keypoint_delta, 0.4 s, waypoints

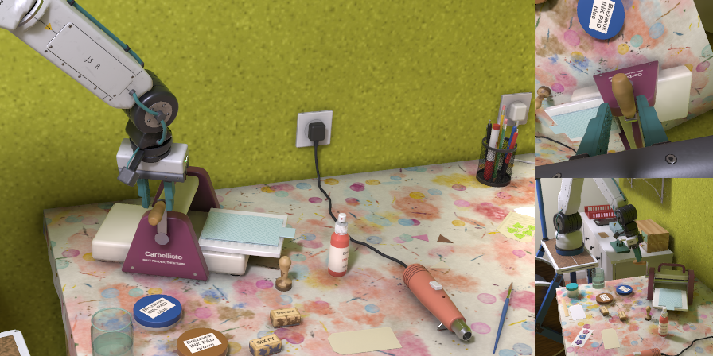R -157 749 1369, 4 96 29, -99 0 13, 31. Camera 945, 2 45 89, 100 -5 0

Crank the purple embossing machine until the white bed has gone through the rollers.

R500524506496500503505500501
